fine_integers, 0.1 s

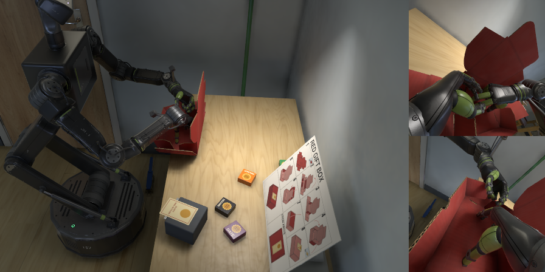R 489 -18 795, 0 3 -100, 17 99 3, 96, tips 15 -12 123, 24 106 124, 6 106 125, -10 40 66, -21 39 60. L 494 75 863, -9 -99 -13, -99 8 8, 26, tips 16 -24 125, 24 -62 126, 7 -68 126, -9 -40 66, -21 -39 59. Base. Camera 641 -1244 1888, -2 74 -67, 100 5 2
48920,-1785,79497,2618,31291,496,9600,1531,-1173,12283,2394,10583,12427,630,10640,12519,-965,4021,6613,-2104,3908,5956,49425,7455,86346,12805,-12871,10254,2552,1584,-2448,12477,2366,-6241,12576,684,-6760,12551,-944,-4049,6591,-2143,-3877,5939,0,0,0

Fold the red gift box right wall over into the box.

48782,-1905,78320,2698,31453,-54,9566,1687,-1170,12292,2411,10538,12413,435,11191,12532,-974,3947,6563,-2076,3908,5956,49746,7455,86097,12753,-12897,10333,1137,1484,-3448,12477,2369,-5920,12581,584,-6160,12551,-946,-4050,6591,-2128,-3878,5950,8,2,3
